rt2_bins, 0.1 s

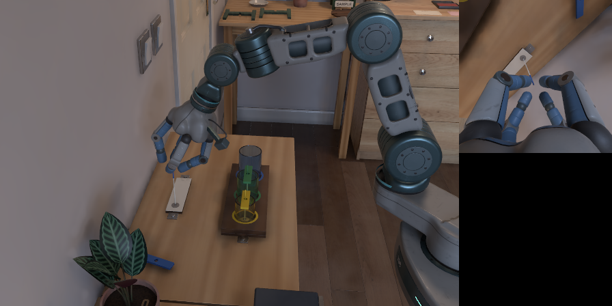R 646 -223 134, 43 -7 -90, 89 -14 44, 28, tips 0 -23 158, 22 0 158, 0 24 157, -23 0 157. Base. Camera 571 705 714, -5 -85 -52, -100 5 0

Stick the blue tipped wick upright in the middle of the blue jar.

0 128 128 127 128 128 128 222 128 128 128 128 128 128 128 126 128 131 128 128 128 128 128
